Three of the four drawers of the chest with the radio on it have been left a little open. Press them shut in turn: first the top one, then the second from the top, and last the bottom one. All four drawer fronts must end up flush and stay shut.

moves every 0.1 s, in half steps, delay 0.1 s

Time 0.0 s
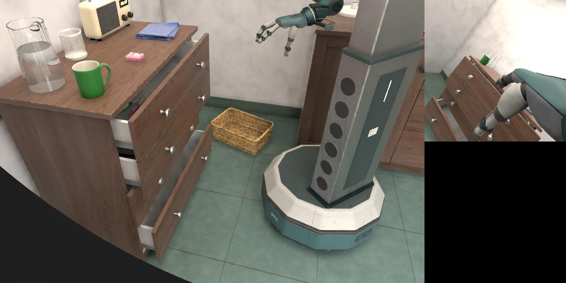C538 R554610527453588489413452489096t515488623i521606624m504606625e542513529

hold
Rt507504501i500503499m500501500
Rt537527501i501509496m500509499
Rt558557487i503525486m500522495
Rt550581466i505530479m500538482
Rt510587453i504527478m500535479
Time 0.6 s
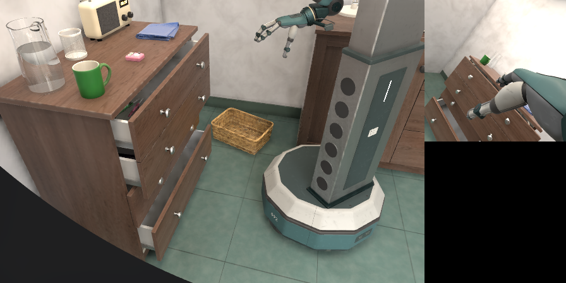C538 R554610527453588489413452489082t565525619i523622617m504623622e542513529

Rt485561464i503516485m500519487
Rt479532481m500509492
Rt486513492
Rt492506497i500502497
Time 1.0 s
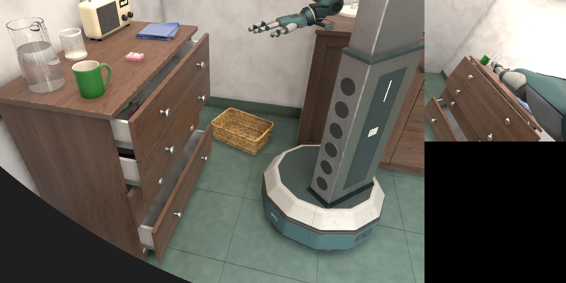C538 R554610527453588489413452489032t561600576i527642599m504651604e542513529

R500502500
R500508500e500508500
R500516500t501499500i500500499e500518500
R500524500e500526500
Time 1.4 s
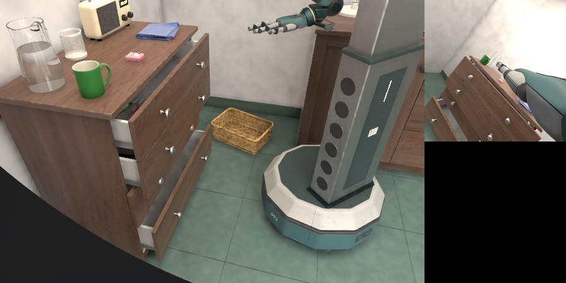C538 R554611527453588489413452489028t556604574i526641600m504653603e542515529

R500532500t500500501i500501499e500534500
R500540500t499500500i500501499e500540500
R500546500i501504495e502546499
R500554500e503552501
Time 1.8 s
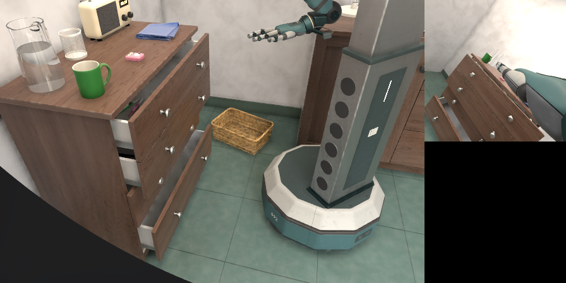C538 R554619526453588489413452489028t556604574i526640601m504653603e543523529

R500550500e503550501
R501544502e500544500
R501542502e500542500
R502542499e500542500
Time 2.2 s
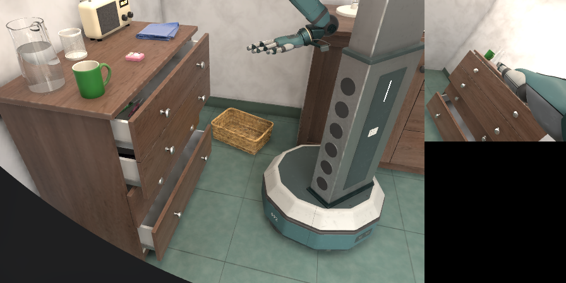C538 R554630527453588489413452489028t555604574i527641600m504653603e543534529

R502542499e500542500
R500540500e500540500
R500538500e500538500
R500536500e500536500
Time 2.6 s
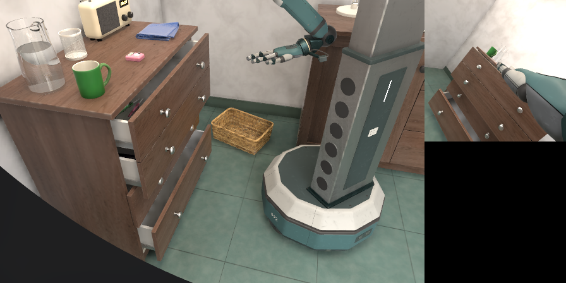C538 R554639527453588489413452489028t555604574i527641600m504653603e543543529

R500536500e500538500
R500540500e500540500
R500542500e500540500
R500536500e500536500
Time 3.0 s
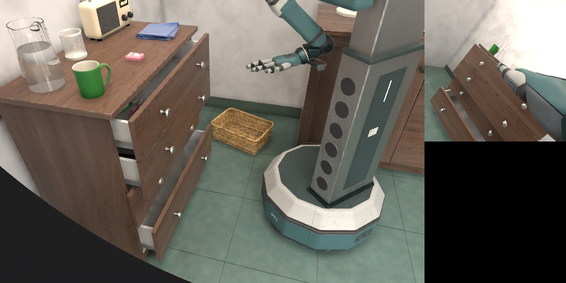C538 R554648527453588489413452489028t555604574i527641600m504653603e543551529

R500534500e500536500
R500538500e500540500
R500542500e500542500
R500540500e500540500
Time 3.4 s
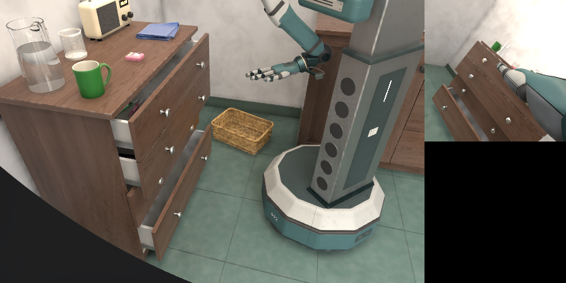C538 R554656526453588489413452489028t555604574i527641600m504653603e543560529

R500538500e500540500
R500542500e500542500
R500542500e500542500
R501540502e500542500
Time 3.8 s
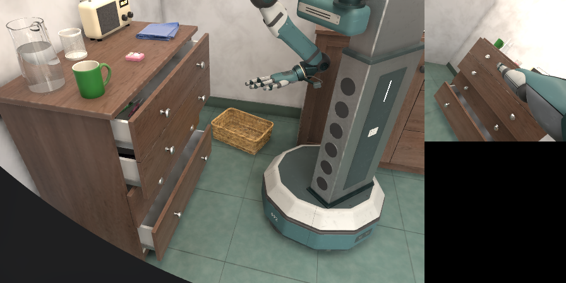C538 R554665526453588489413452489028t555604574i527641600m504653603e543569529

R501542502e500542500
R500540500e500540500
R500540500e500540500
R502540499e500540500
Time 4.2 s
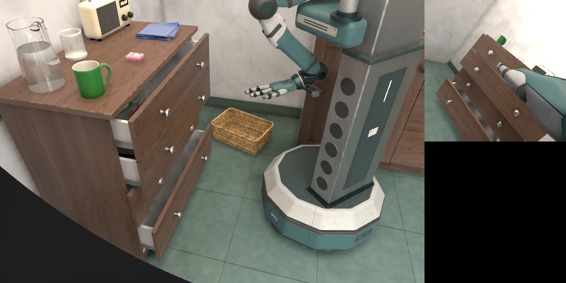C538 R554674527453588489413452489029t555604574i527641600m504653603e543578529

R500536500e500536500
R500528500e497530499
R500520500e497524499
R500510500
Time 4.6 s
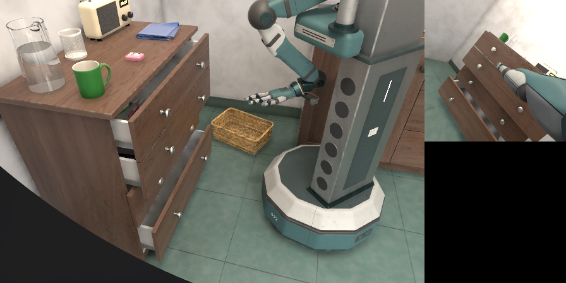C538 R554681527453588489413452489029t555604574i527641600m504653603e542585529

R500504500
hold
hold
hold
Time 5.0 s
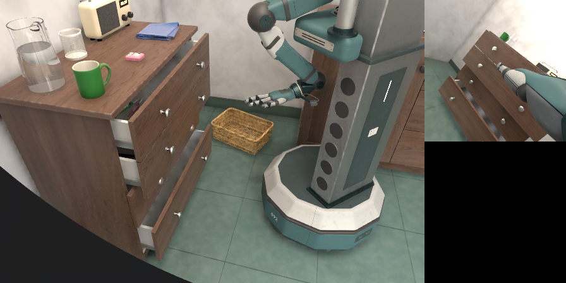C538 R554682527453588489413452489029t555604574i527641600m504653603e542585529

R482504503500502500500
R459506505501504497500
R434506508503506497500
R417502512503508497500
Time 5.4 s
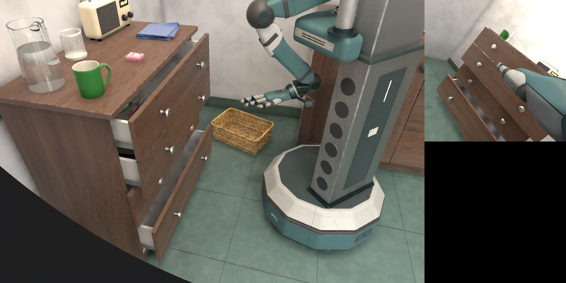C538 R546683528454588491412453491029t555604574i527641600m504653603e541580531

R408494517503508497500i500502497
R406486523502510495500
R411480529502510495500
R416472534502510495500
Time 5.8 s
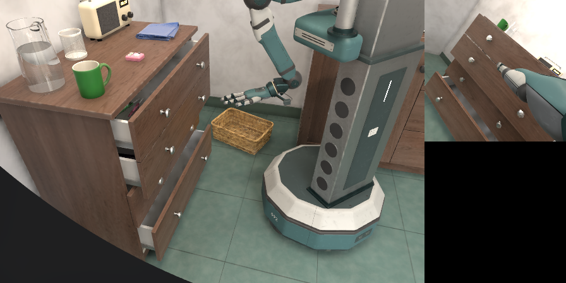C538 R526681532457590496410456496028t555604574i527641600m504653603e538565537

R422460538502510495500
R426450543503510497500
R426456543503510497500
R426468536500508496500
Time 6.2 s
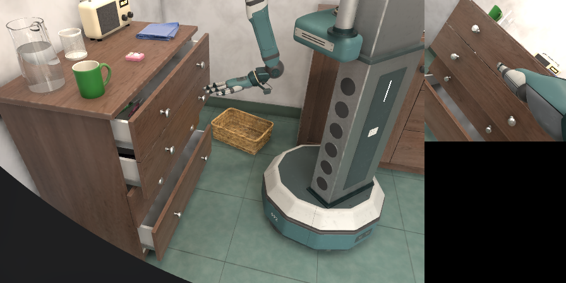C538 R509672541459591501409459502028t555604574i527641601m504653602e539549544

R433482525501506497500
R444494517
R450500515501502502500
R450502515499502503500
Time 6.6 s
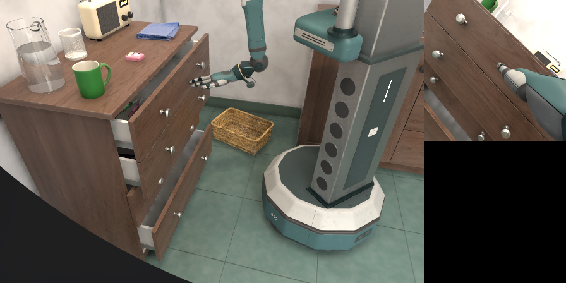C538 R496670545460592502408460505028t555604574i527641601m505652603e540544547

R447502513499502503500m500501499
R442504511500502500500m498503497
R447502511500502500500
R452500509m498503496
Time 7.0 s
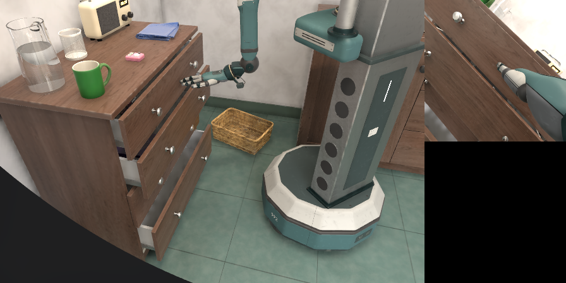C538 R486670548457590503410457506028t555604574i527641601m506651605e539547548

R460500508499502498500m497504495
R466502506
R470502505499502498500
R472500506m497504495
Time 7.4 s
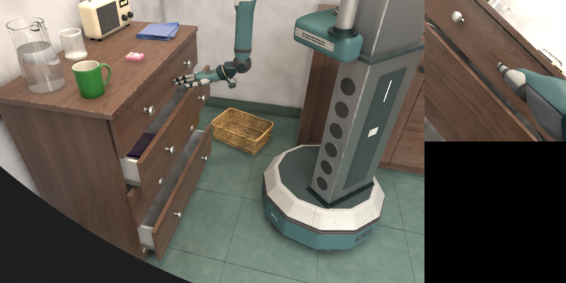C538 R480670550457590504410457506028t555604574i527641601m505651604e539548549

R481500505
Rm496506494
Rm495507492
hold
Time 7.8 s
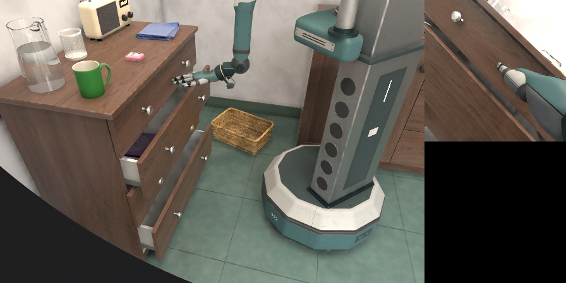C538 R479670550455589504411455506027t555604574i527641601m506650605e539549549

R489500500m494507492
R507502495m494508491
R531504491497500493500m494508490
R560516484497498493500
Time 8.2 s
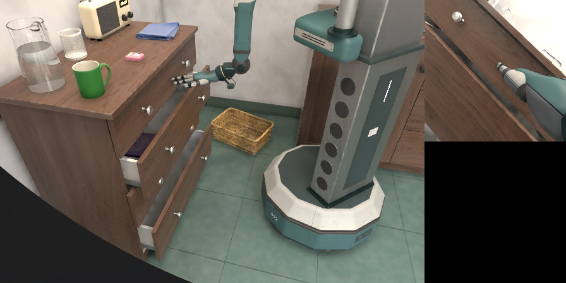C538 R481671549457590503410457506031t555604574i527641601m501657597e539548549

R580532481498498494500m502497503
R580556481500496494500m504497503
R572574481
R558586485499498498500m502499500
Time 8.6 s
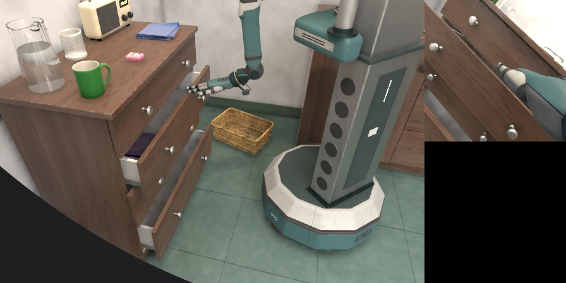C538 R498682545460592502409460505028t555604574i527641600m504651605e538557547

R543592488499498498500m501499500
R522596496m500499500
R503590501m500504495
R481566505
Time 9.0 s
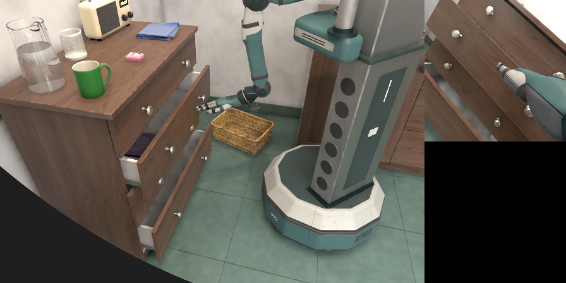C538 R503703544461592502408461504026t555604574i527641600m504648609e540578546

R462538508500502500500
R455518511
R451506512501502502500
R449500513499502503500
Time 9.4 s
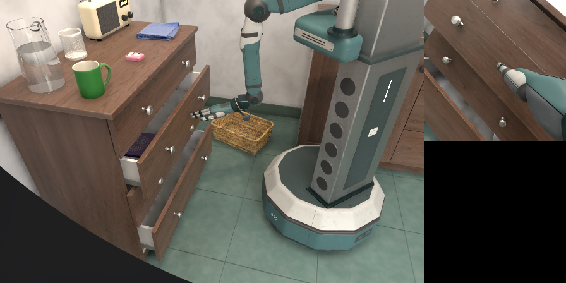C538 R495708546460592502409460505026t555604574i527641600m506649608e541583547

R441500514499502503500m498505494
R441500514500502500500m497506492
R447500511500502500500m497507491
R454498509m497507490
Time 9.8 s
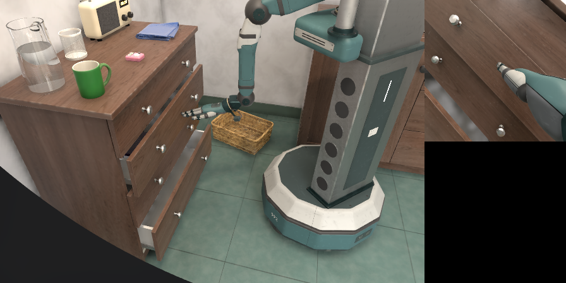C538 R484709549457590503410457506026t555604574i527641600m506648608e542586548

R462498508m497507490
R467496508499502498500m497507489
R469496508m497507489
R478496504m496507488
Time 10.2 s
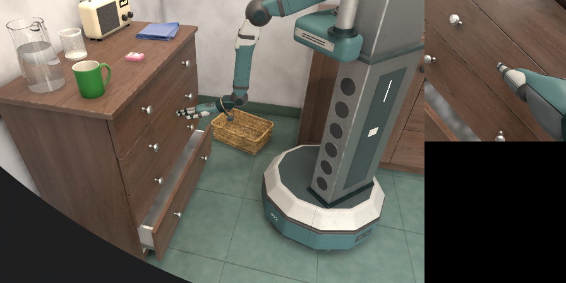C538 R479709550457590504410457507027t555604574i527641600m506650605e542587549

hold
Rm495510488
R488496502m495512486
R490496502m495510490
R506494498m495512486
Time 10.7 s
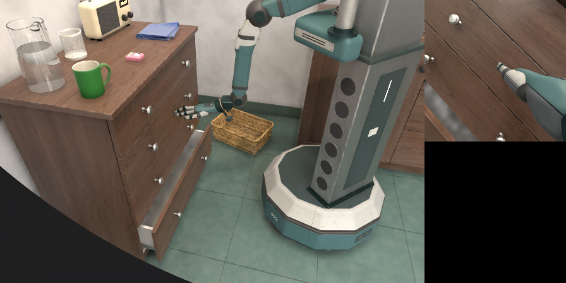C538 R478709550456590504410456506027t555604574i527641600m506649603e542588549

R525492493499500496500m495509491
R553494487498498494500m496508489
R575496483498498494500m502496507
R580498481500498494500m503494509
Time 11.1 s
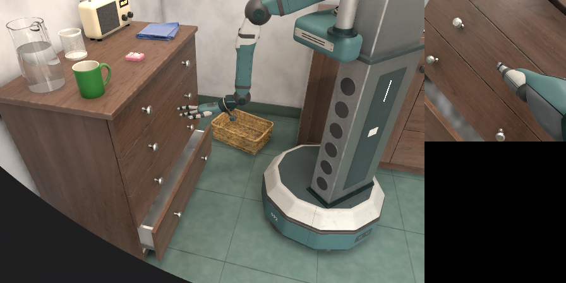C538 R487708548458591503409458506032t555604574i527641600m500660591e541584548

R577498482500496496500m503494509
R558498485m502497504
R539500490499498496500
R519502495
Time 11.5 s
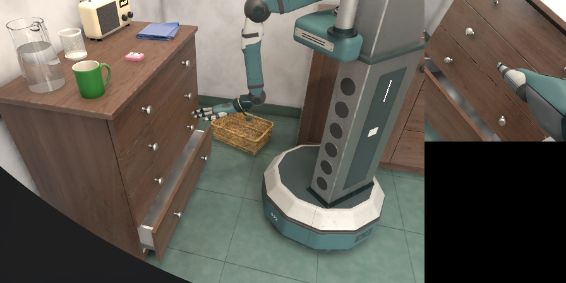C538 R501708544460592502408460504029t555604574i527641600m504654601e541583546

hold
hold
hold
R500502500
R500506500e500506500
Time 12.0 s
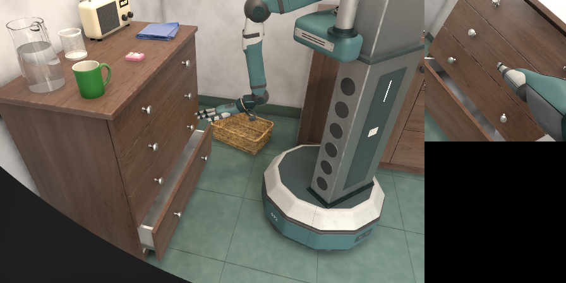C538 R503708544461592502408461504029t555604574i527641600m504653602e541583546

R500514500e500514500
R501520502e498522501
R501528502e498528501
R500534500e500534500
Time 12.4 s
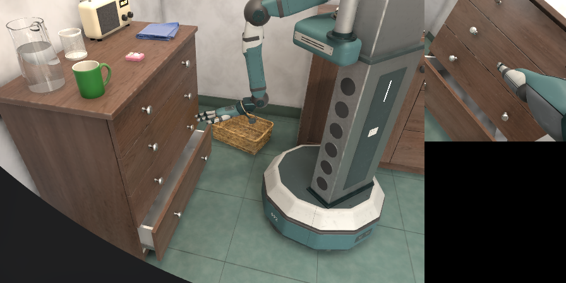C538 R503713544461592502408461504029t555604574i527641600m504653602e541587546

R500540500e502540499
R500548500e502548499
R500550500e502552499
R500546500e500546500
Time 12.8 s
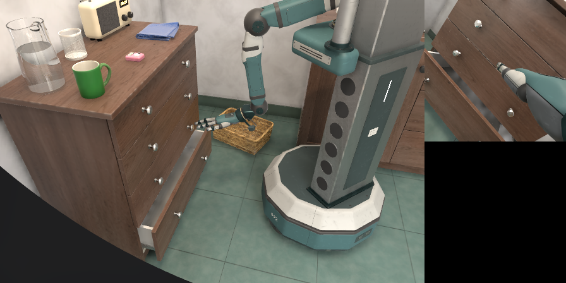C538 R503723544461592502408461504029t555604574i527641600m504653602e541598546

R500542500e500544500
R500540500e500542500
R500540500e500542500
R500542500e500542500
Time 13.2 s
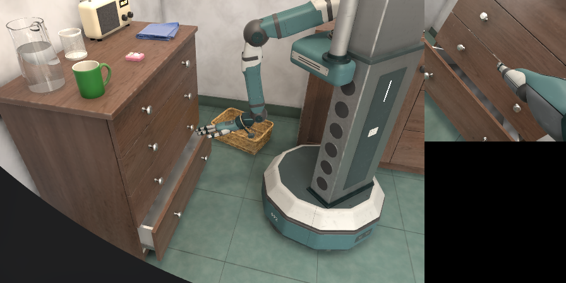C538 R503732544461592502408461504029t555604574i527641600m504653602e541607546

R501542502e500544500
R503542501e500544500
R502544499i500500499e500544500
R500542500e500542500
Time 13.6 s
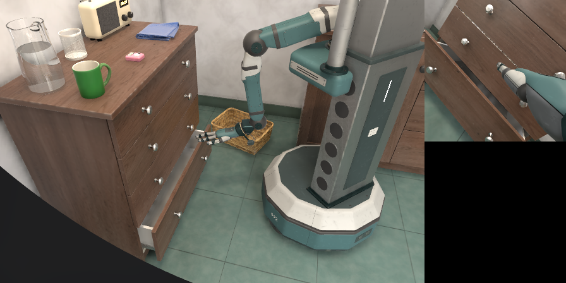C538 R503742544461592502408461504029t555604574i527641600m504653602e541616546

R500542500e500542500
R500540500i500501499e500542500
R500538500i500504495e500540500
R500538500e500538500
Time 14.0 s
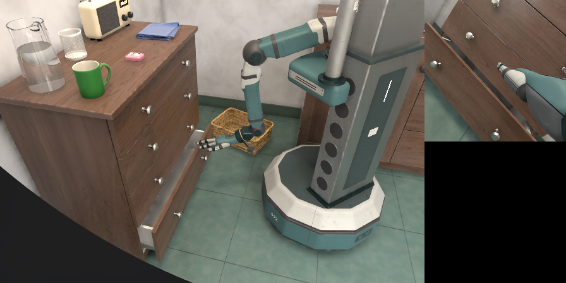C538 R503751544461592502408461504028t555604574i526640602m504653602e541625546

R500538500e500540500
R500538500e500540500
R500538500e500538500
R500538500e500538500
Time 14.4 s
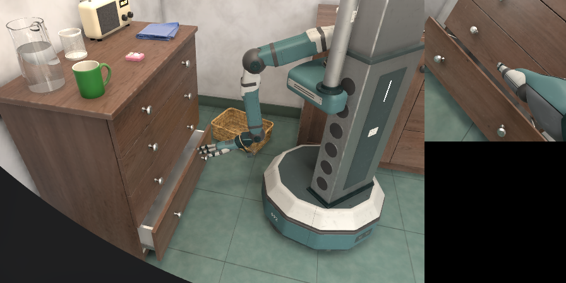C538 R503760544461592502408461504028t555604574i526640601m504653602e541634546

R500540500e500540500
R500540500e500540500
R501540502e500540500
R501540502e500542500
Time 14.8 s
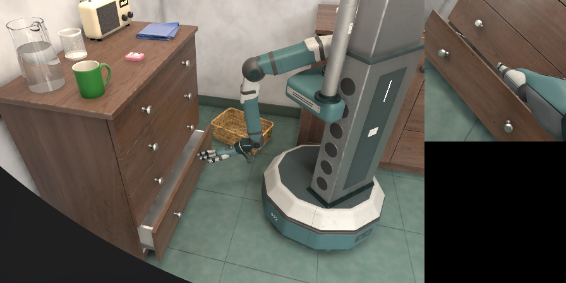C538 R503768544462592502408461504028t555604574i526640601m504653602e541643546

R500540500e500542500
R500540500e500540500
R500538500e500538500
R500536500e500536500
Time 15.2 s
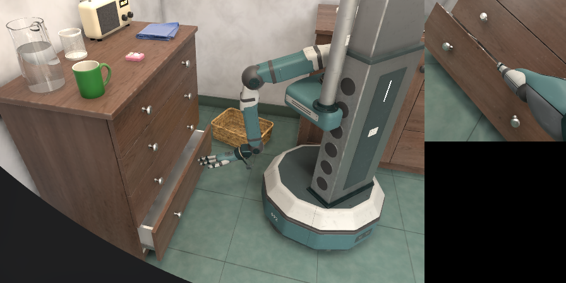C538 R503777544462592502408461504028t555604574i526640601m504653602e541652546

R500536500e500538500
R500538500e500538500
R500538500e500538500
R500536500e500536500
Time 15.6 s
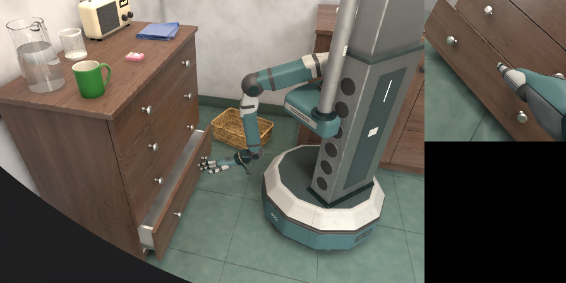C538 R503785544461592502408461504028t555604574i526640601m504653602e541660546

R500536500e500536500
R500534500e498534501
R500528500e496528501
R500520500e498520501
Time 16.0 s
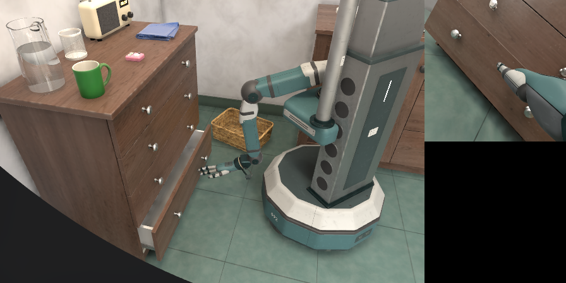C538 R503793544462592502408462504028t555604574i526640601m504653602e541667546

R500512500e500512500
hold
hold
hold
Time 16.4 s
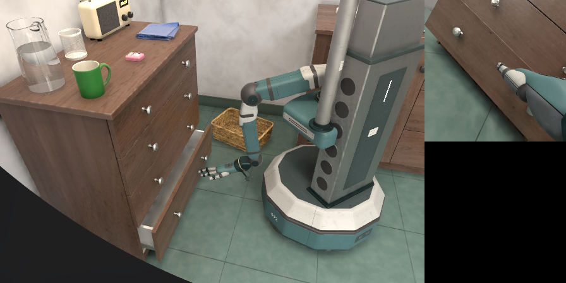C538 R503794544462592502408461504028t555604574i526640601m504653602e541669546

R482502504501500502500
R463502510501502502500
R456502512501502502500
R453500511500502504500
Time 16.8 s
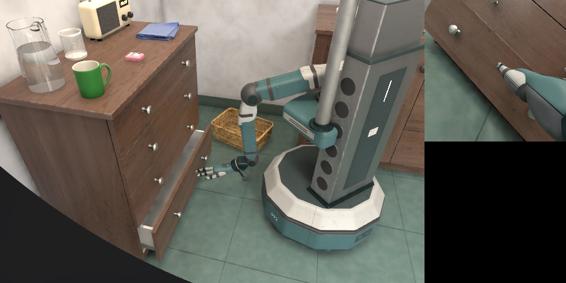C538 R497795546461592502408461505028t555604574i526640601m505653602e541669547

R447500511m499500500
R438502512500502500500
R440502512499502498500m497503497
R446502510
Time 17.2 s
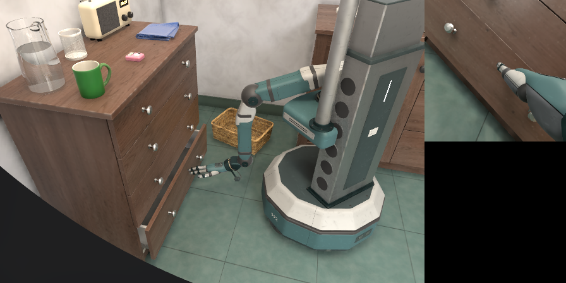C538 R487795548456590503410456506027t555604574i526640601m506651604e542672548

R452500509499502496500m496503497
R460498508499502496500
R466500506m496504496
R470500505m496504495
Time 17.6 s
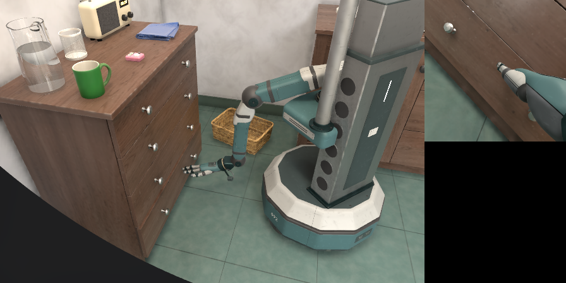C538 R479795550456590504411456507028t555604574i526640601m506652604e542674549

R478498504
R482496503499500496500m496504494
Rm495505493
hold
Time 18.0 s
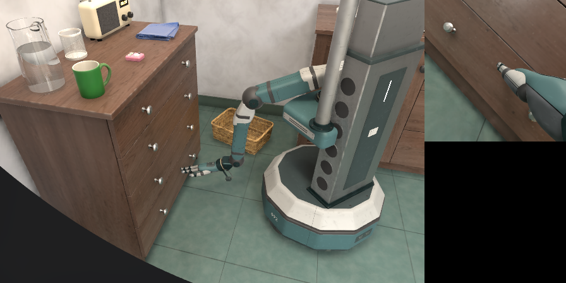C538 R478796550454589504411454506027t555604574i526640601m506650606e543675549

R489496500m494506492
R505496496m494507491
R527494492
R556488485497498493500m497506491
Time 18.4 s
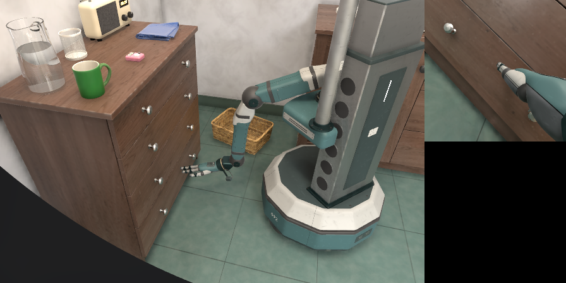C538 R481795550456590504411456506029t555604574i526641601m501654601e542673549

R577478482499498492500m503502497
R582464480499496492500m504501499
R580454481500496494500
R570446482500496494500
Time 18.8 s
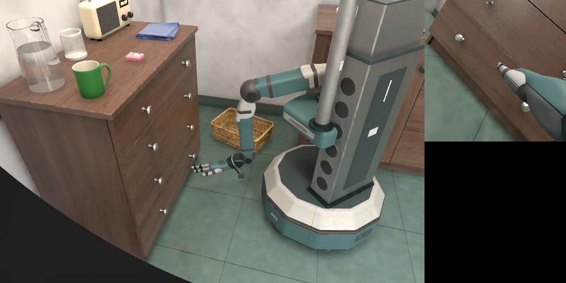C538 R498787545460592502409460505030t555604574i526641601m504655600e539663547

R558442485i501503496
R539452490
R523466493
R512482498i500503496
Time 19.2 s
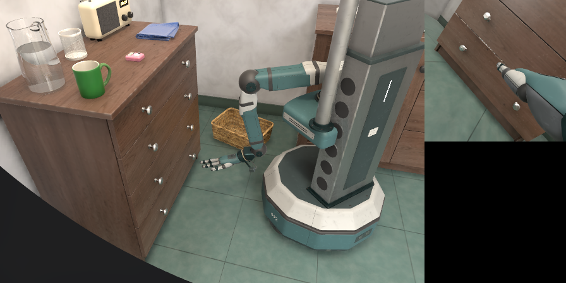C538 R507777543461592502408461503030t555604574i527641601m504656599e538653546

R504494499
hold
hold
R500500500500500500500
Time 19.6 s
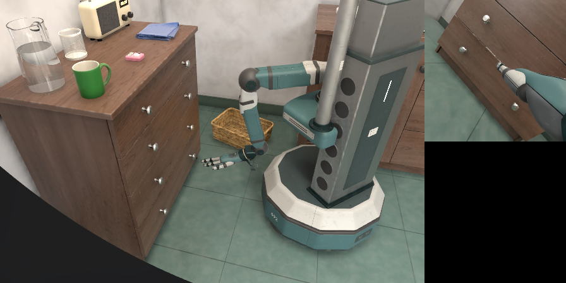C538 R508776543462592501408462503030t555604574i526641600m504656599e538652546

hold
hold
hold
hold
